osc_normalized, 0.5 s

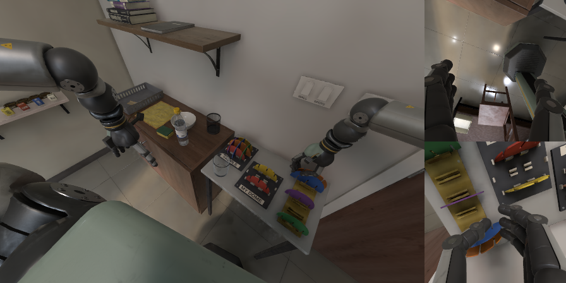R 572 -180 935, -9 18 -98, 54 83 11, 12, tips 0 -16 145, 23 14 147, 0 14 146, -23 14 147. L 297 406 1053, 0 0 -100, 0 -100 0, 126, tips 0 76 145, 23 -74 147, 0 -74 147, -23 -74 147. Base. Camera 127 34 1463, 62 28 -74, 41 -91 0

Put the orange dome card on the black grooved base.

[0.092, -0.166, 0.000, -0.034, 0.047, -0.555, 0.81, 0.000, 0.000, 0.000, 0.000, 0.000, 0.000, 0.000, 0.000, 0.000, 0.000, 0.000, 0.000, -0.001, -0.002, 0.001, 0.000, 0.000, 0.000, -1.00, 0.000, 0.000, 0.000, 0.000, 0.000, 0.000, 0.000, 0.000, 0.000, 0.000, 0.000, 0.000, 0.000, 0.000, 0.000]
